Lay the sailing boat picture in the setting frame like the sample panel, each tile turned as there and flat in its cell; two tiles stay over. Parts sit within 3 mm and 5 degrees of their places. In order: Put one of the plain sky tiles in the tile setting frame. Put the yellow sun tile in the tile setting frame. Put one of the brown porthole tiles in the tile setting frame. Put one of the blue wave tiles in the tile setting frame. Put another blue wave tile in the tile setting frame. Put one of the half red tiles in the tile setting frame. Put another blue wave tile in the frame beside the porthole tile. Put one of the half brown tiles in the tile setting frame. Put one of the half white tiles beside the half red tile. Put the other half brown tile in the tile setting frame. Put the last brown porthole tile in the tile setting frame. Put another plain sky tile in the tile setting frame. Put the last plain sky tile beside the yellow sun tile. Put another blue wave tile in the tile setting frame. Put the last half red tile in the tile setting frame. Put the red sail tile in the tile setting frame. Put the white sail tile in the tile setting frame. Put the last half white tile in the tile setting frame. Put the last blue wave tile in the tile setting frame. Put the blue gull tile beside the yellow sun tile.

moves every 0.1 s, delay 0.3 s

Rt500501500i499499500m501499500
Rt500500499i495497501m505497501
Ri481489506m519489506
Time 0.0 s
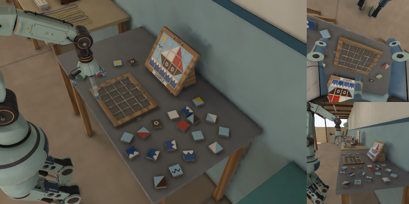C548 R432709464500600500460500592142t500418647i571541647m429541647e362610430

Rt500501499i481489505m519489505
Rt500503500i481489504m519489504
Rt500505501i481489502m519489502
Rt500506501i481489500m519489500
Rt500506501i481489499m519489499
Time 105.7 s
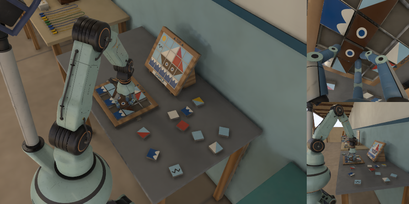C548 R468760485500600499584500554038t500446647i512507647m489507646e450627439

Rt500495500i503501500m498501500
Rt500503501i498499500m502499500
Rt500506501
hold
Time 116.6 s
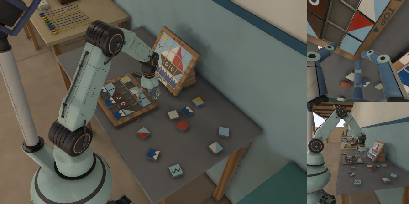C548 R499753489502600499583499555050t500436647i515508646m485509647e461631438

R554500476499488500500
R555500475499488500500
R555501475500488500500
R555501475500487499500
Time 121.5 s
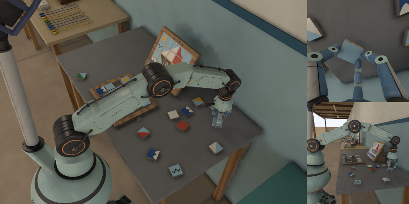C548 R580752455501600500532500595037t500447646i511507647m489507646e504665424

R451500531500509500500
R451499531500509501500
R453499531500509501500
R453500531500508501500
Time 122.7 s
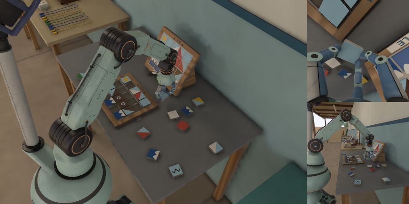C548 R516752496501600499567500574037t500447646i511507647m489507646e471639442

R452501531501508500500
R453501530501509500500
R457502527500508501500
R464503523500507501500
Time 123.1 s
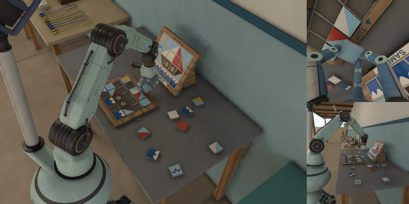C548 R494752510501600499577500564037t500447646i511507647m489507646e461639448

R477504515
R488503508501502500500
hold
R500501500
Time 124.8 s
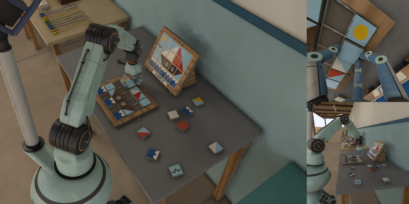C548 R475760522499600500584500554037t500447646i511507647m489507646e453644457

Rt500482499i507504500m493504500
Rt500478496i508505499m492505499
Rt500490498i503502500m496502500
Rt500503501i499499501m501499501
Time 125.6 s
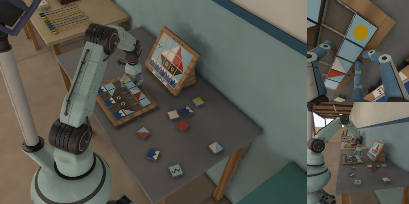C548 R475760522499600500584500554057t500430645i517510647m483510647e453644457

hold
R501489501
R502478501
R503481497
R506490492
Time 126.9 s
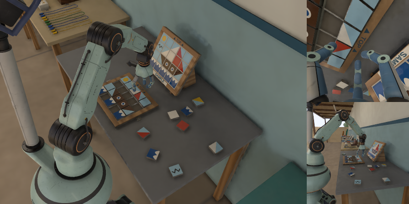C548 R493752507499600500584501555050t500436647i515509647m485509647e460637446

R553500471
R553501473499499500500
R553502475
R553504477499499499500
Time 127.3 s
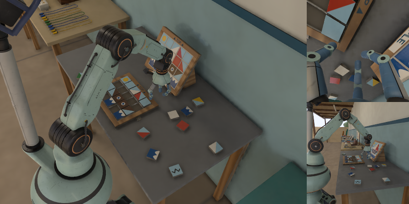C548 R515752493500600500583500556050t500436647i515509647m485509647e469637440

R549507481
R541510485
R527511491
R513510496
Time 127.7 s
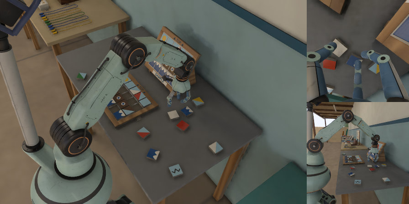C548 R539752481499600499582501557050t500436647i515509647m485509647e481644437

R504505499
hold
hold
R500504501501499500500
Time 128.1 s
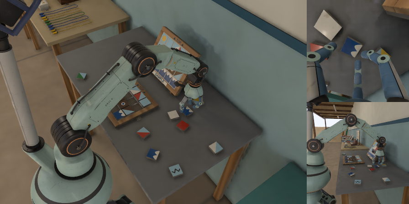C548 R551757477499600499582501558050t500436647i515509647m485509647e489651436

R500508502
R501511501
R501512501
R500511500
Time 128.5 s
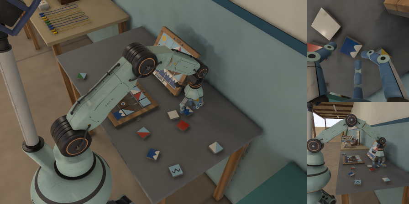C548 R552758477500600500581500558050t500436647i515509647m485509647e489652436

R499507500
R500503500
R500501500
hold
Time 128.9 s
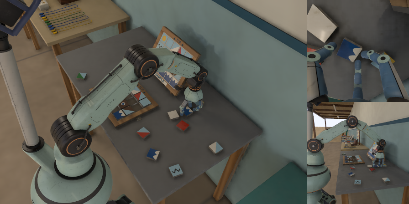C548 R552763477500600500581500558050t500436647i515509647m485509647e490654437

hold
Rt500511500i496498500m503498500
hold
Rt500509500i497498500
Rt500504500
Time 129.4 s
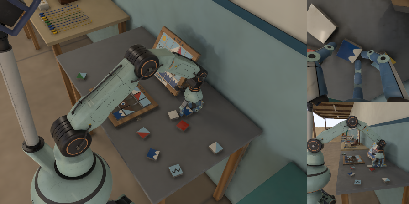C548 R552764477500600500581500558050t500437647i515509647m485509647e491655437

Rt500505500
Rt500507500i498498499m502498499
Rt500508500i498497499m503497499
Rt500508500i497496499m503496498
Ri497495498
Rt500508499m503494497
Ri497494497
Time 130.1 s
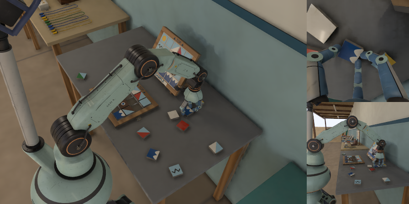C548 R552764477500600500581500558038t500448647i512507647m488507647e491655437

hold
R500498500
R500490500
R499482500
R496478501500500499500
R490479502
R476481505
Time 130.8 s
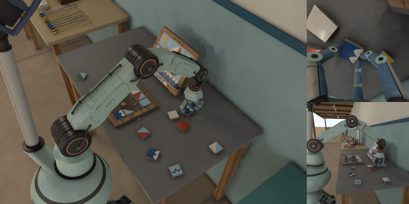C548 R552761477500600500581500558037t500447646i512507647m488507646e490654437

R462486508501500499500
R451491510501501499500
R445496511501501499500
R444498512
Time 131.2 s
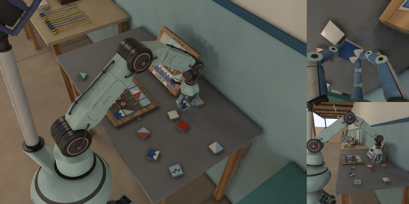C548 R544752479501600500581499558037t500447646i512507646m488507646e485646435

R444499512501501499500
R443499512
R443499511501501499500
R443500511
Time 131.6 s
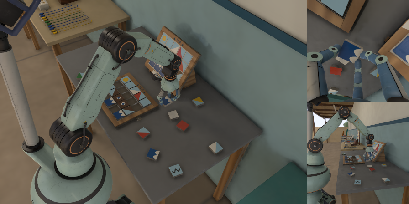C548 R520751484504600502582496557037t500447646i512507646m488507646e471635435

R443500512501500500500
R443500512501501499500
R443499512
R442499512501500500500
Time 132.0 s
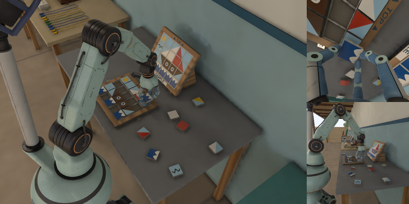C548 R495751489506600503583493556037t500447646i512507646m488507646e459628435

R443500512501500499500
R444501511501501499500
R444502511
R449503510501501500500
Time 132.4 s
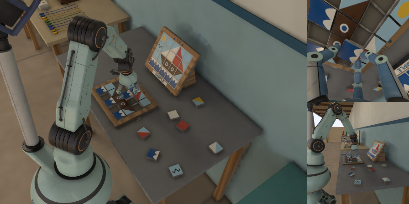C548 R470750494509599504583490555037t500447646i512507646m488507646e448624436

R458503509
R473503506
R486503503500500500500
R495502501
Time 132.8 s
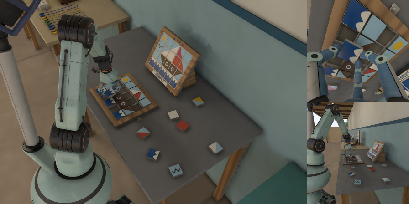C548 R447751499512599506583487554037t500447646i512507646m488507646e438624438

hold
hold
R501504500501500501500
R502507499
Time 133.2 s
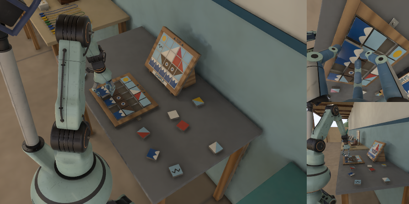C548 R441752500512599506583487554037t500447646i512507646m488507646e435625440

R502510499501500501500
R501511499
R500509500
R500506500
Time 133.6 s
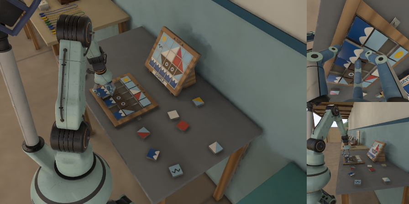C548 R441755500511599507584487553037t500447646i512507646m488507646e436625441

R500503500
hold
R500500500
hold
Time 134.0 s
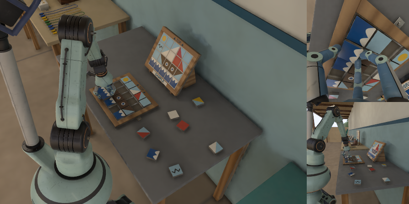C548 R442758500511599507584487553037t500447646i512507646m488507646e436627443

Rt500488500i504502500m496502500
Rt500482499i507504500m493504500
Rt500478496i508505499m492505499
Rt500491499i504503500m496503500
Rt500503501i499500501m501500501
Rt500509502i497498501m503498501
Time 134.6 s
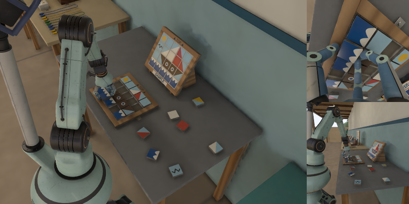C548 R442758500511599507584487553047t500438647i514508646m486508646e436627443

hold
Rt500504501
Rm501499500
Rt500501500
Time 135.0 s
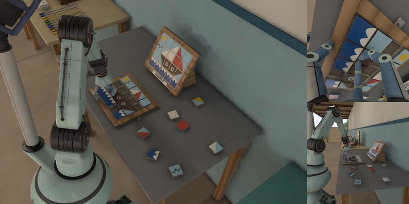C548 R442758500511599507584487553056t500432646i517510647m483510647e436627443

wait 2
R501488501
R503478501
R504482497
R506490491499499500500
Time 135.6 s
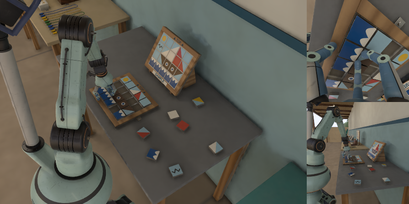C548 R442758500511599507584487553050t500436646i515509647m485509647e436627443

R516495481499498501500
R527497470499497502500
R536498462498497502500
R541498456498496502500
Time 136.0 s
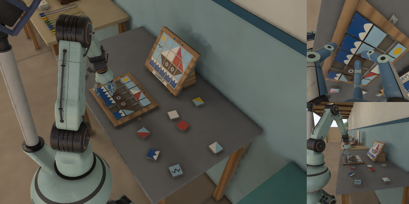C548 R443751498510599507583488554050t500436646i515509647m485509647e436623438

R541499456498496502500
R541500455497496501500
R542500455497496501500
R542500456497496501500
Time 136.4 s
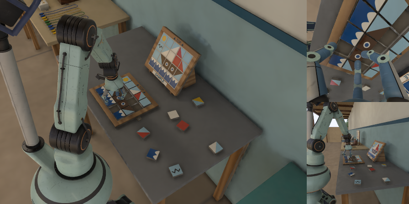C548 R458750482506600506581492559050t500436646i515509647m485509647e442619428

R541502456497496501500
R541505457497497501500
R537509460497497501500
R531512467497497501500
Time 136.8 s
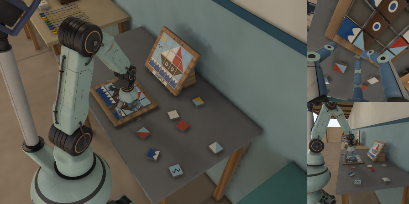C548 R476750462503600503577496564050t500436646i515509647m485509647e447617419

R520513479498498500500
R511512489
hold
R501502499
